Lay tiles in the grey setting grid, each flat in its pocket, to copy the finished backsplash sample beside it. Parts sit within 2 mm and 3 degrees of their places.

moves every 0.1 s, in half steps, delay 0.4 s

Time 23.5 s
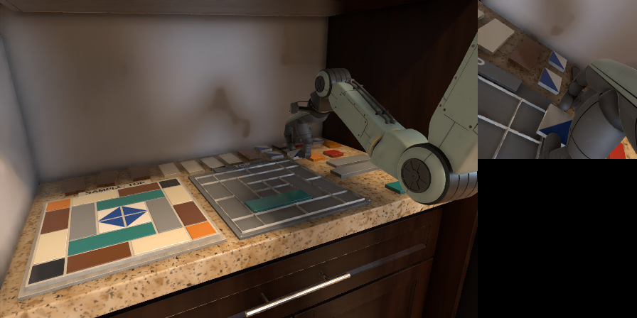C520 R539580477497600505461494592025t522525629i522586631m508554576r487552568e581555372

R474502445499450504500
R473500446498450503500
R473500446498450503500
R473500446498448503500
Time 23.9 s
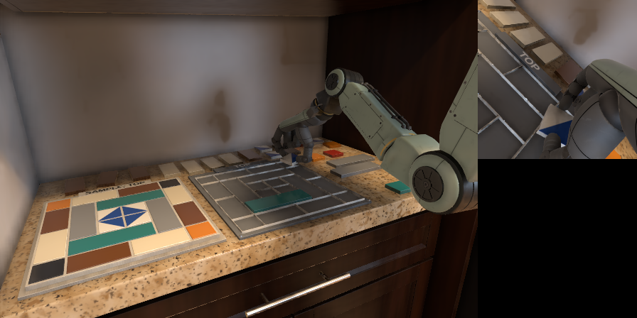C520 R533580465493600505429492570025t522525629i522586631m508554576r487552568e584556367

R474500445498448503500
R471500445498450503500
R471500445498450503500
R473500446496450502500
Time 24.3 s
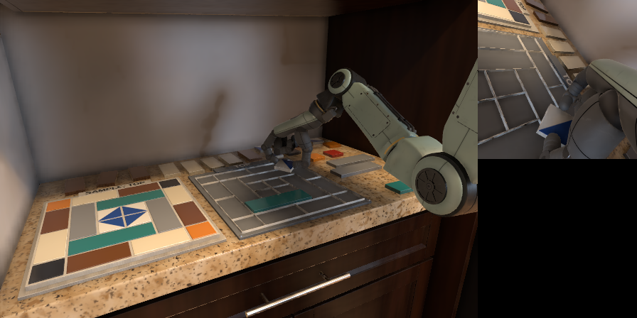C520 R527580452490599502408490537025t522525629i522586631m508554576r487552568e584556367

R473502446496450502500
R473502446496450502500
R476502453496454502500
R479504460497460501500
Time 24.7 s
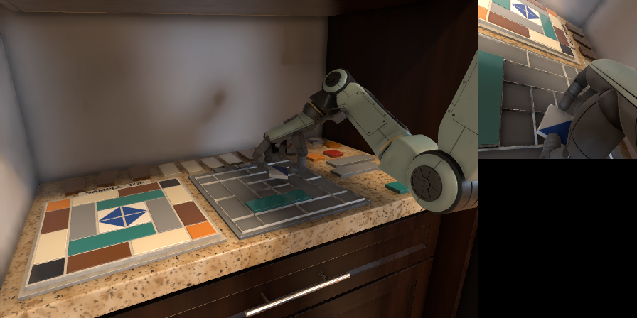C520 R521580440489599497401489500025t522525629i522586631m508554576r487552568e582555370

R484506470497472501500
R489504481499482502500
R494502491499490502500
hold
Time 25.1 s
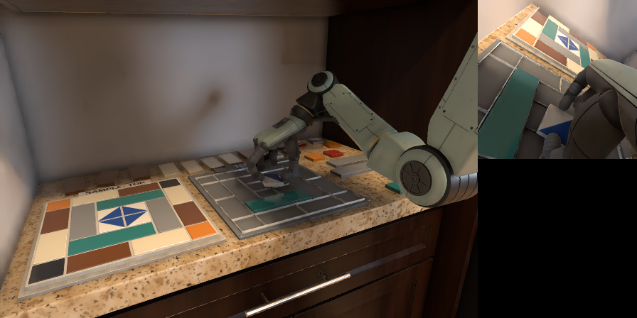C520 R515581429490599492407488466025t522525629i522586631m508554576r487552568e578554373

hold
R501506498498500499500
R502510497498498499500
R501514498
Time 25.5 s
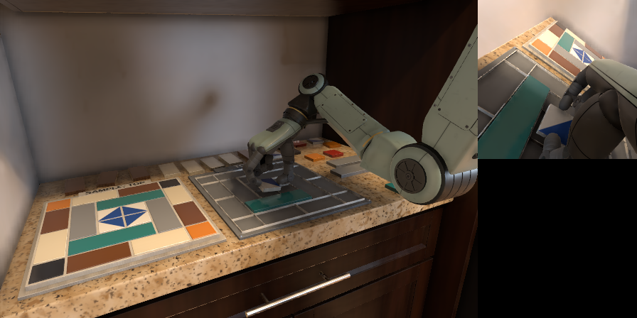C520 R514582426489599491410487458025t522525629i522586631m508554576r487552568e577554373

R500516500
R500512500
R500508500
hold
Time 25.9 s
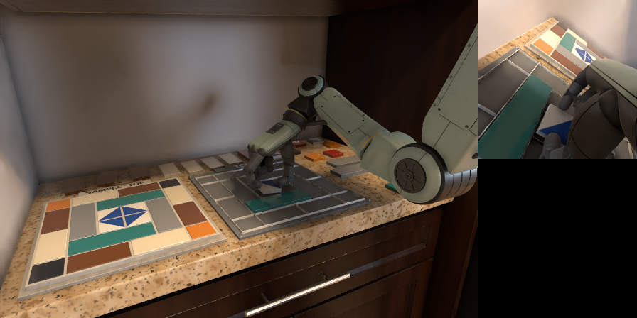C520 R514584426490599490411487457025t522525629i522586631m508554576r487552568e577554373

R501502498
R504500498
R505500496501500498500t500508497i502491497
R502504497506500487500t500503499i500497499
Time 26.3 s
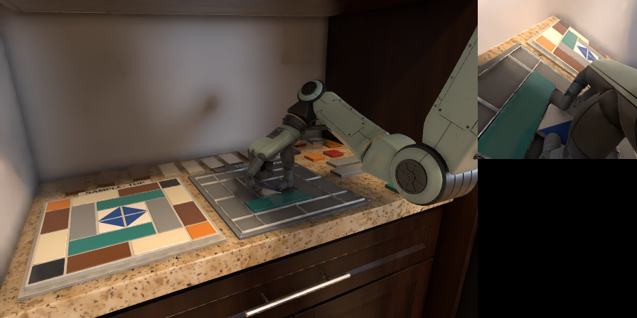C520 R514586426490599490411487457025t522525629i522586631m508554576r487552568e578554373

R499506494509500479500t501499500i500500499
R498502496507500486500i500500499
Rt501498501i500501500
R500498500501500498500t500498500
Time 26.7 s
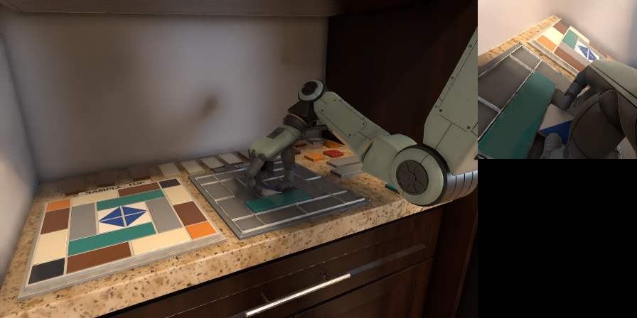C520 R514586426494600492410491457025t521526629i522587632m508554576r487552568e577554372

Rt499496502i499505501m500499505r500498505
Rt499497501i499504501m500498509r500499506
Rm500498509r500499506
R500498500m500500507r500499506
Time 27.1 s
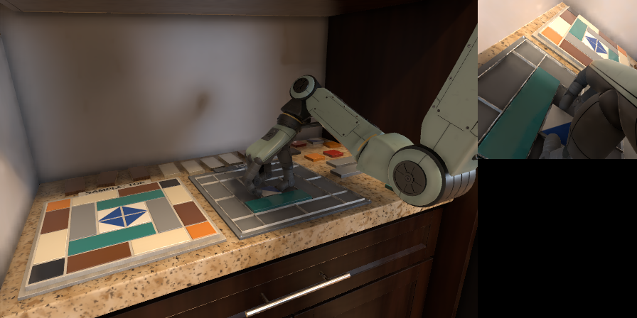C520 R515586425501600495410499457028t522524630i522587631m508554576r487552568e576554372

R500488500t500501500m500500504r500499505
R504478505500502500500m500500503r500499504
R520476518500514500500m500500502
R540478531500526500500
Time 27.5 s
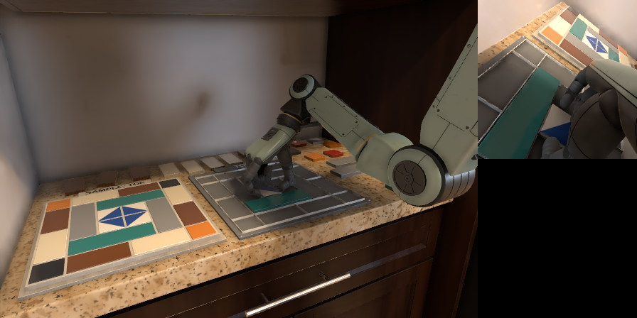C520 R514586425501600495410499457031t521521631i521591632m508552586r487550575e576554372

R557484545500536500500r500500501
R568492557502544501500
R572498562503548499500
R573500560501550498500
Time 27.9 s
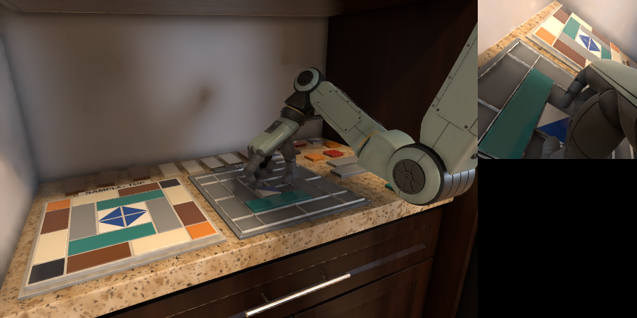C520 R519581429501600495406499467031t521522631i521591632m508552589r487549579e578554373

R573500560501550498500
R572500562504548498500
R572500562504548498500
R572502562502550497500
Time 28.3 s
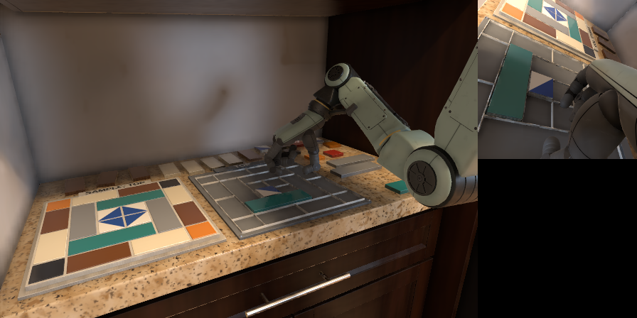C520 R534580442498600496400498502031t521522631i521591632m508552590r487549580e584555371

R572502562502550497500
R572500562502550497500
R574500563502550497500
R574500563504548498500
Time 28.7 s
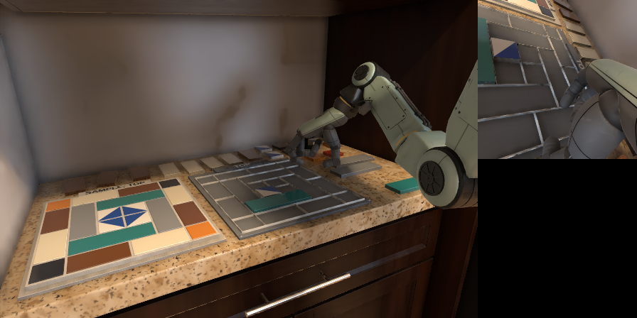C520 R551580456498600497408499540031t521522631i521591632m508552590r487549580e588555371

R572500562504548498500
R569504560502548497500
R560506551502542497500
R547506541502532497500
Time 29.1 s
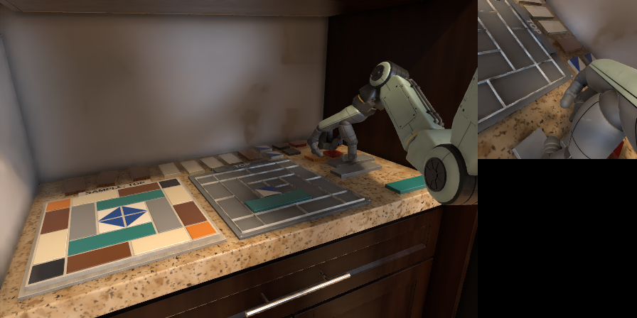C520 R567580470498600499429500571031t521522631i521591632m508552590r487549580e591555373

R532510528502522497500
R520510518501514498500
R509508508501506498500
R501502503501502498500
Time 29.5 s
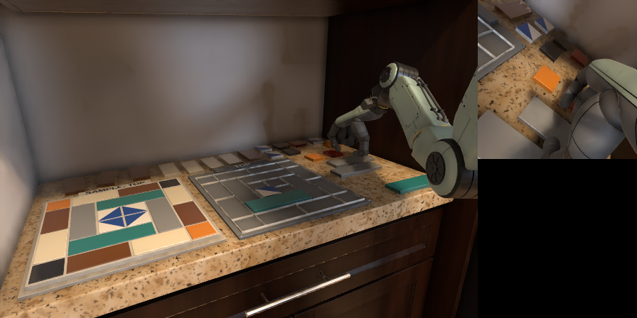C520 R581581481499600499455500589031t521522631i521591632m508552590r487549580e593554376

hold
hold
R499512502500498500500
R499524502
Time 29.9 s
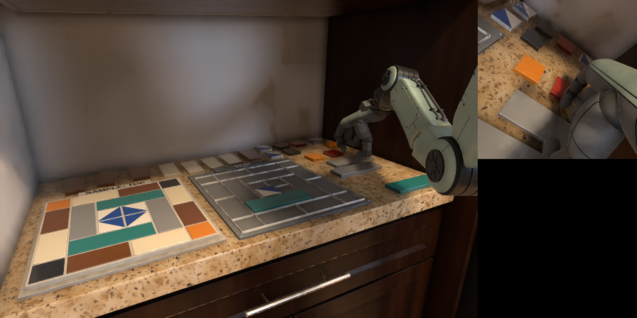C520 R583583484500600500461500592031t521522631i521591632m508552590r487549580e594553377

R500524500500498500500
R500518500t501501498i501498498
R498512499t501504498i501495498
R498506499
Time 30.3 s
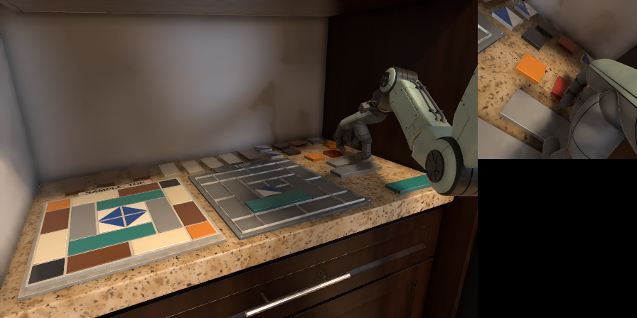C520 R583585484500600500460500592031t521522631i521591632m508552590r487549580e594554377

Rt500503500i500495500
Rt500502500i500495500
Rt499499501i500498500
Rt500502500i501496498m500500497r500500498
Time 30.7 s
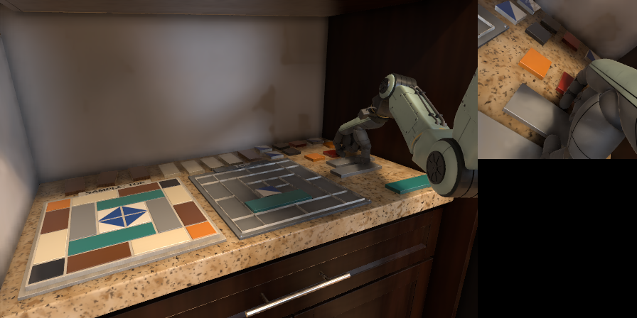C520 R583588484500600500460500592025t522525629i522587630m508552590r487549580e593554376

Rt500503500m500500496r500500496
Rt501506498i501493498
R500500500m500500496r500500496
R500490500t501507498i501492498m500500496r500500497
R498480499i501491498m500500496r500500497
R488468492500492500500t500508497i501491497m500500497r500501497
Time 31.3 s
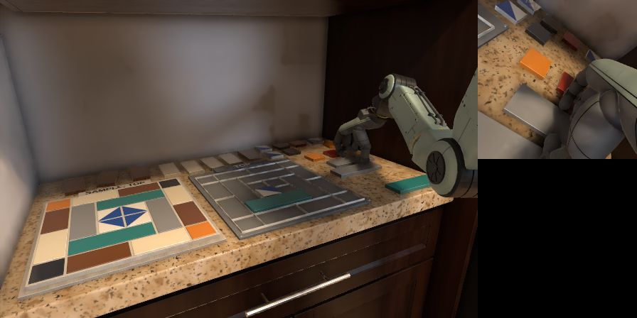C520 R583588484500600500460500592025t522525629i522586630m508552586r487549576e593554376

R472466481500484500500t500509497i502490497m500501497r500501497
R448472470498474499500
R427484459496464499500t500510497i502489496m500501497r500501498
R418492453494458501500
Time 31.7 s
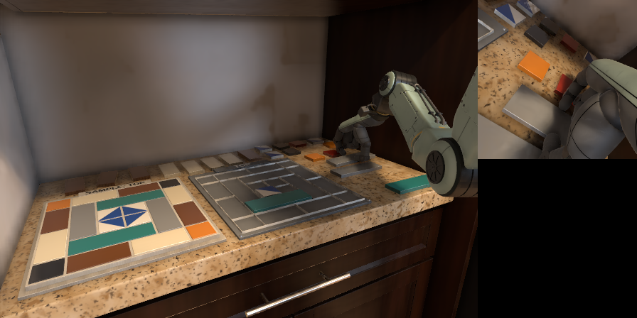C520 R582584483500600500457500591025t523525629i522586631m508552581r487549572e593554377

R416496449494454501500t500511496i501488495m500500498r500501498
R414498448494454501500
R413498450494454498500
R413498450494454498500
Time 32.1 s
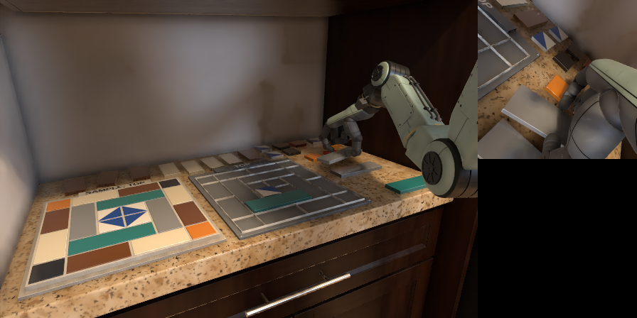C520 R568580475501600498436502577025t522525630i523586631m508554578r487550570e591554376

R413500450496454499500
R412500449496454499500m500501499r500501499
R413498450494456498500
R413498450494456498500
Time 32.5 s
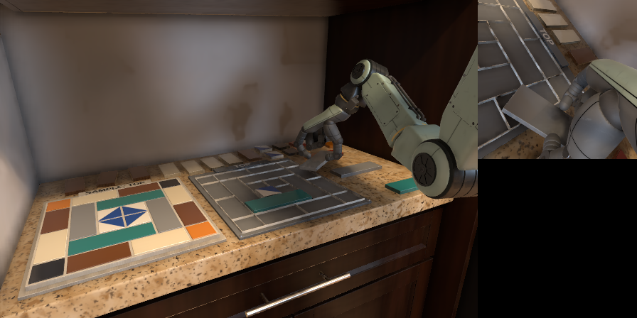C520 R549580463504600495413506550025t522525630i522586631m508553577r487551568e586553377

R412498449496454499500
R412498449497454498500
R413498450497454498500
R418498450497456498500
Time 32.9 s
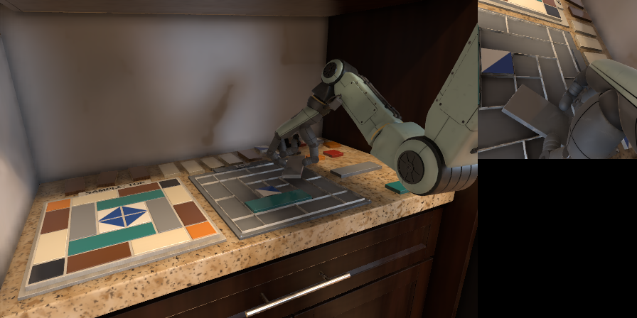C520 R529580452508599494402509517026t522525630i522586631m508554576r487552567e579552379

R423498454497460498500
R433500460498466499500
R446502469498474499500
R464500479498482499500
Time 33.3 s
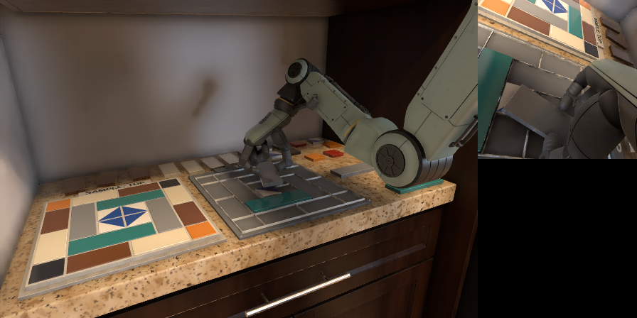C520 R510580440513599495402512481026t522525630i522586631m508554576r487552567e570549382

R478500486500488500500
R490500493500494500500
hold
R500498500499500502500
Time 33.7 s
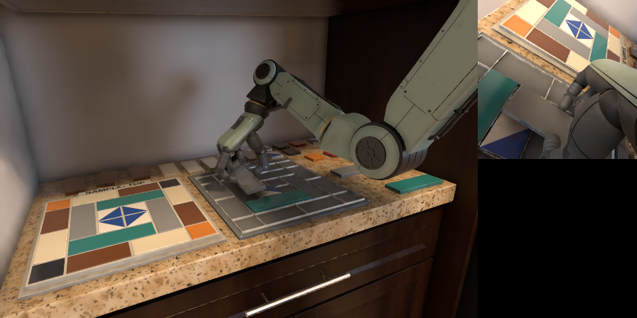C520 R498581433516599497409514461026t522525630i522586631m508554576r487552567e562546384

hold
R500500500
R500506500504498505500
R498514499504494508500
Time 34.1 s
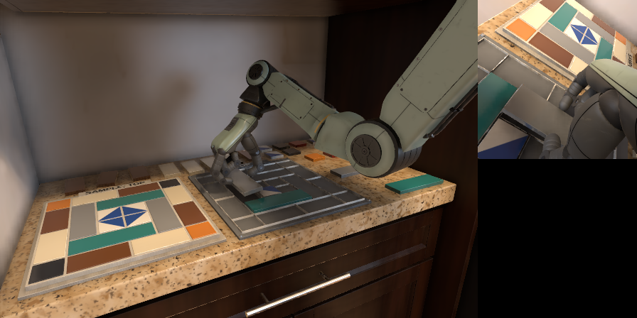C520 R497581432516599498410513458026t522525630i522586631m508554576r487552567e561546384

R500516500504496505500
R500514500
R500512500
R500508500
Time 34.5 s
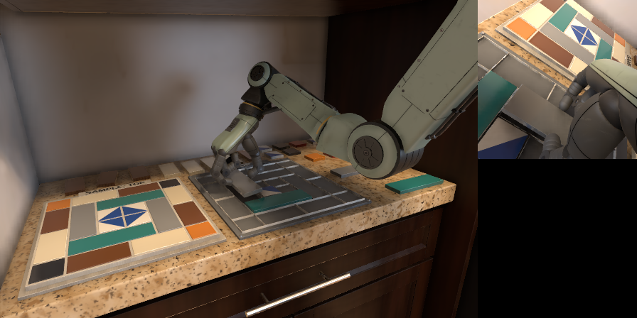C520 R497583432513599500411511457026t522525630i522586631m508554576r487552567e562546383

R501504498
hold
R499498494
R500500493499500502500t500508497i502491496
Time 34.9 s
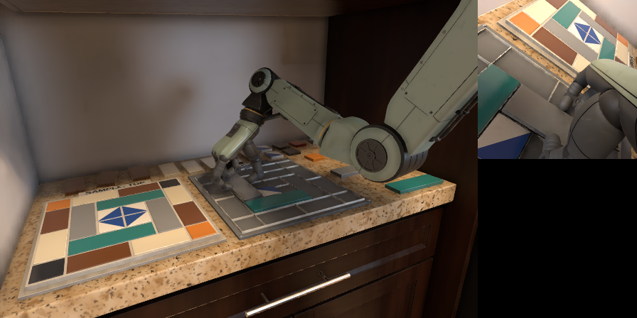C520 R497585433512599501411511457026t523525630i522586631m508554576r487552567e563547382

R503502495494500513500t500503499i500497499
R505504496490498522500t501500500i500501500
R504502498493498514500t501499500
R502500501497500505500t501498500i500501500
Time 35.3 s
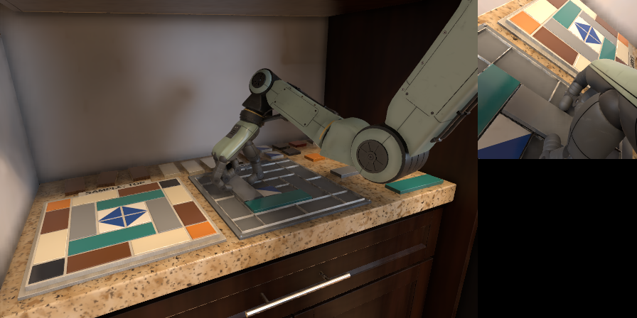C520 R497586432511599500410510457026t522525630i522586631m508554576r487552567e563547382

Rt500497500i500503500m500499503r500499502
Rt499496502i499505501m500498508r500498506
Rt499498501i499504501m500498509r500499506
Rm500499508r500499507
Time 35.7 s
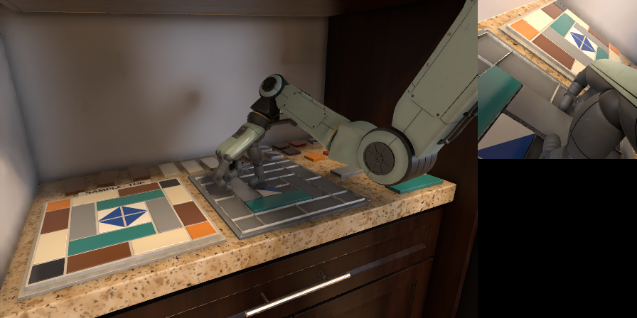C520 R497586432501600495410499456027t523524630i522586631m508554576r487552567e566548382

R501496498m500500505r500499506
R500488500m500500504r500498505
R502478504500502500500
R513476523498514499500
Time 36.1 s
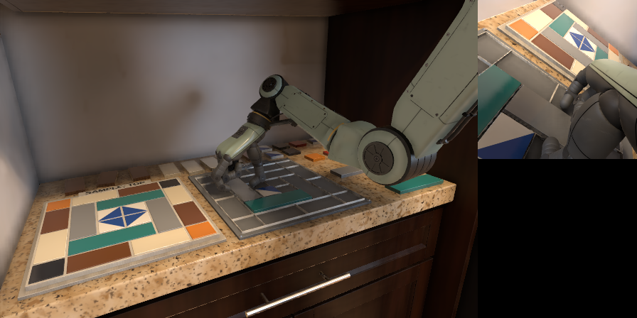C520 R497586432501600495410499456031t522521631i521591632m508552586r487550574e566548382

R525478545498528499500
R537486567497538498500
R544492579496544499500
R546496583496548499500
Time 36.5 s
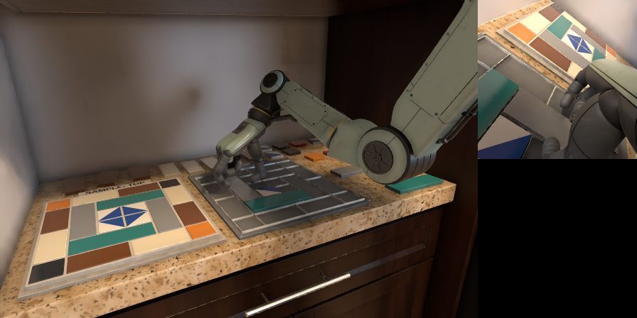C520 R498582434501600495408499460031t522521631i521591632m508552589r487548579e566548383

R547500581496550499500
R547500581496550499500
R548500584498550499500
R548500584498548499500
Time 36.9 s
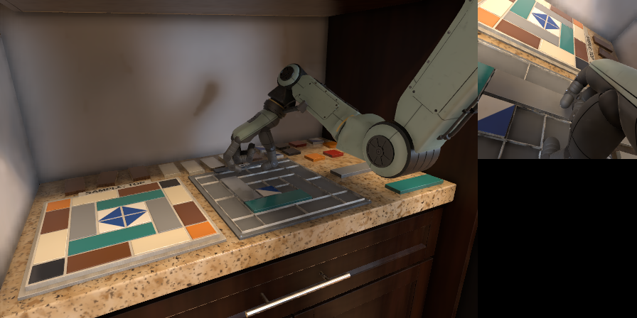C520 R507580450499600491400499492031t522521631i521591632m508552589r487548579e571547387

R548500584497548501500
R548502584497550501500
R548500584497550501500
R548500584499550502500
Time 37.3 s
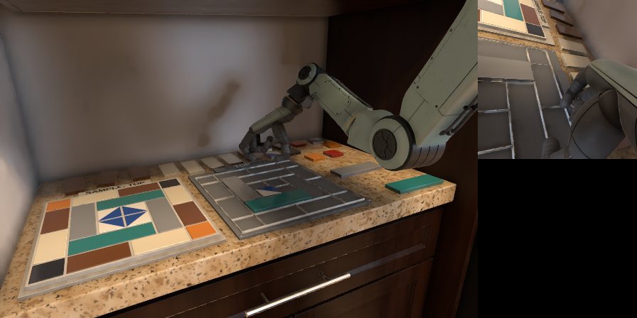C520 R517580469496599488405499530031t522521631i521591632m508552589r487548579e575545392

R546500583499550502500
R547502581499550502500
R544504579501548503500
R539506569501540503500
